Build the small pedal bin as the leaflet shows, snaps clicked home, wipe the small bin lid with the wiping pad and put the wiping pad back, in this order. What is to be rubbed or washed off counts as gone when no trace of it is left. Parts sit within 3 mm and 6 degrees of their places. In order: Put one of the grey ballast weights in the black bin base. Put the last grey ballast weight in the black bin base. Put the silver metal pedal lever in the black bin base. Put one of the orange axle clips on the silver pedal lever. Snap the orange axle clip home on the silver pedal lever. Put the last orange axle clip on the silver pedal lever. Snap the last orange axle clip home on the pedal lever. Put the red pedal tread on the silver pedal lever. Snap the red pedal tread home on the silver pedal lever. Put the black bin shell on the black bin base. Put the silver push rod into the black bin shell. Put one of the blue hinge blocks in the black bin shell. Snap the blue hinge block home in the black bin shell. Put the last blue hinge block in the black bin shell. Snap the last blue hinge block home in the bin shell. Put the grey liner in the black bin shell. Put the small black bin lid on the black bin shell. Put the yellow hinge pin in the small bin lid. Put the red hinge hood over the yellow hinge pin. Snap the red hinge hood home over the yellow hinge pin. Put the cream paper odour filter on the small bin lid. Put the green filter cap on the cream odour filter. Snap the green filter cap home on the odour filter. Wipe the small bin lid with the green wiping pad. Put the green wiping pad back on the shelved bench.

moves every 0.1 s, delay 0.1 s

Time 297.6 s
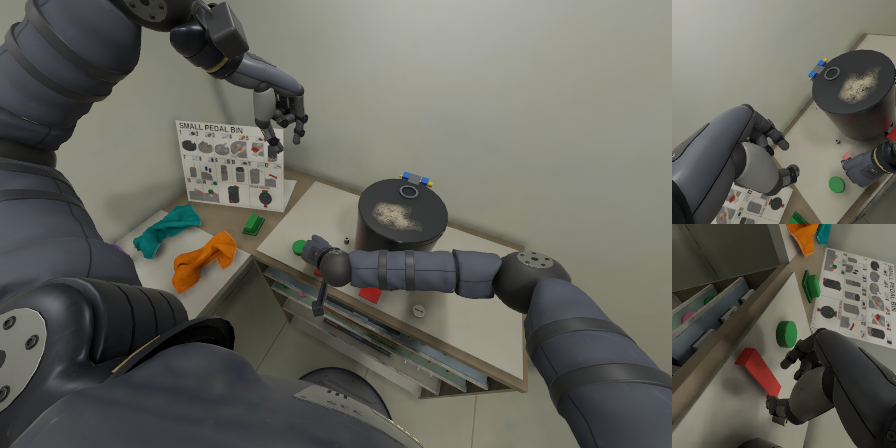C551 R492649336532582548411507546025t515519625i515574626m506544575r490540567l479539560e574583285 L480555339500600500427500432011t515472624i515434626m506457574r490460566l479461560e391544313

R501512500e500516493
R500506499500499500500e500508496
hold
R500500500
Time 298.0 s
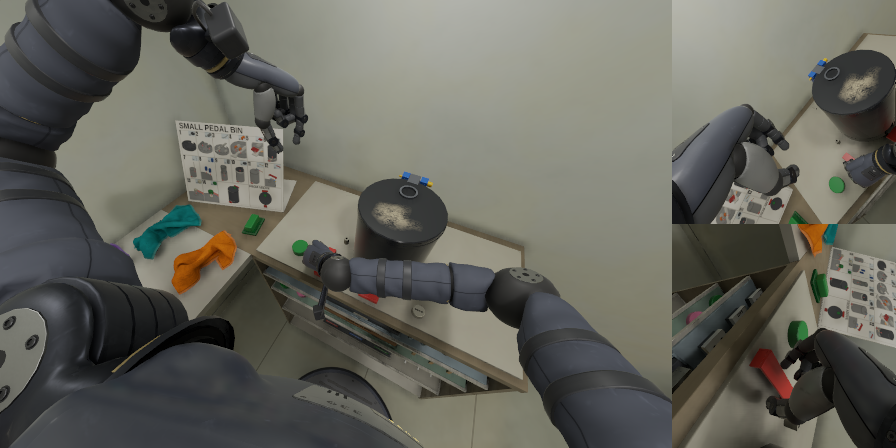C551 R492654335531582548411507545025t515519625i515574626m506543575r490540567l479539560e574590282 L480555339500600500427500432011t515472624i515434626m506457574r490460566l479461560e391544313

Rt501505500i500496500
Rt501506500i500495500
Rt500506500i499495500
Rt500505500i500495500
Rt500505500i500494500
